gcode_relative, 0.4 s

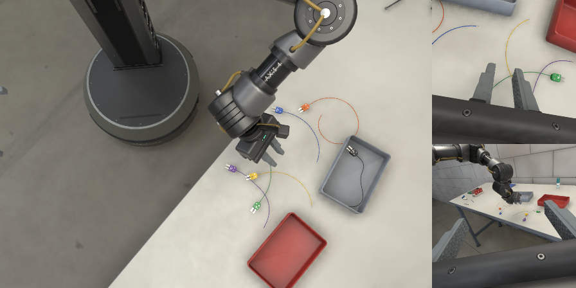R 450 -85 1195, 5 100 -7, 100 -5 0, 110. L 523 468 932, 40 49 -78, 78 -62 1, 26. Camera 665 311 1855, -20 1 -98, 9 100 -1

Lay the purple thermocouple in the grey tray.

T1 G91 G1 X0.0 Y-0.1 Z0.0
T2 G91 G1 X-0.8 Y-85.1 Z-13.8 A2.0 B-1.7 C7.8 S25.7
